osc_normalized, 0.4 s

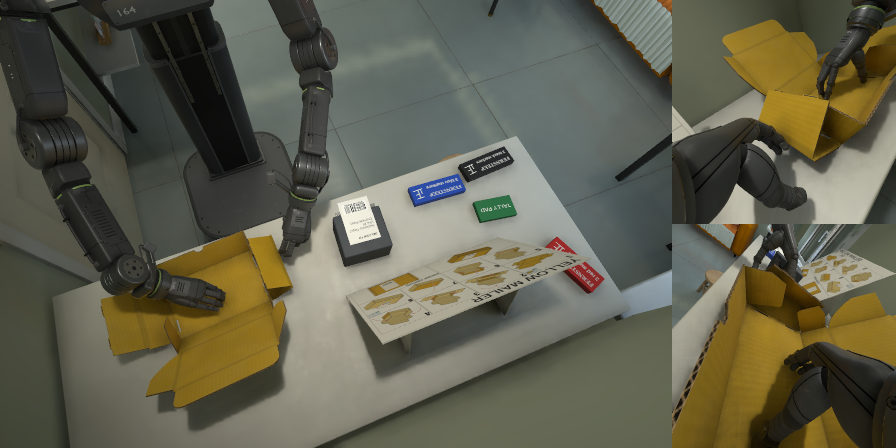R 575 -156 772, 2 2 -100, 45 89 3, 81, tips 13 -12 103, 18 89 104, 4 89 104, -11 90 102, -24 88 85. L 526 73 799, -9 -33 -94, -93 36 -4, 50, tips 12 -7 104, 19 -69 105, 6 -71 105, -8 -34 55, -18 -33 49. Base. Camera 899 61 1740, -36 14 -92, 37 93 0

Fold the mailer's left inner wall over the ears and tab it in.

[0.000, 0.000, 0.000, 0.000, 0.000, 0.000, -0.99, -0.003, 0.008, -0.001, 0.000, 0.000, 0.000, -0.006, 0.013, 0.004, 0.000, 0.000, 0.000, 0.000, 0.000, 0.000, 0.006, -0.156, 0.087, 0.101, -0.034, 0.010, -0.29, 0.000, 0.000, 0.000, 0.000, 0.000, 0.000, 0.000, 0.000, 0.000, 0.000, 0.000, 0.000, 0.000, 0.000, 0.000, 0.000, 0.000, 0.000]
